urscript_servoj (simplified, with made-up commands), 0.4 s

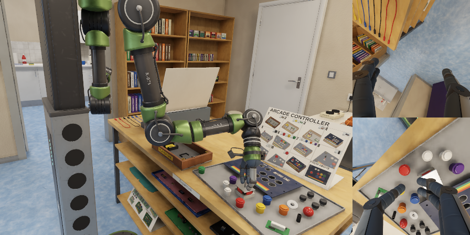R joints 25 4 96 -40 -104 -89, 413 -449 895, 0 1 -100, 57 82 0, 24, tips 0 -21 145, 12 20 147, -12 19 146. L joints 69 -9 126 -30 -114 -46, 166 595 1001, 16 53 -83, -85 -35 -39, 126, tips 0 75 145, 12 -74 147, -12 -74 147. Torso joints 725. Base. Camera -237 -890 1366, 55 78 -29, 82 -57 4
right: servoj([0.4312, 0.0768, 1.6705, -0.7052, -1.8231, -1.5474])
right: rq_move(207)
right: set_thumb([0.000, -0.021, 0.145])
right: set_index([0.012, 0.020, 0.147])
right: set_middle([-0.012, 0.019, 0.146])
left: servoj([1.2030, -0.1530, 2.2031, -0.5213, -1.9812, -0.8019])
left: rq_move(0)
left: set_thumb([0.000, 0.075, 0.145])
left: set_index([0.012, -0.074, 0.147])
left: set_middle([-0.012, -0.074, 0.147])
set_torso([0.725])
set_base([0.000, 0.000, 0.0000])

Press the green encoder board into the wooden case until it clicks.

right: servoj([0.6213, 0.2541, 1.3953, -0.6797, -1.8529, -1.3489])
right: rq_move(206)
right: set_thumb([0.000, -0.021, 0.146])
set_base([0.000, 0.000, 0.0001])
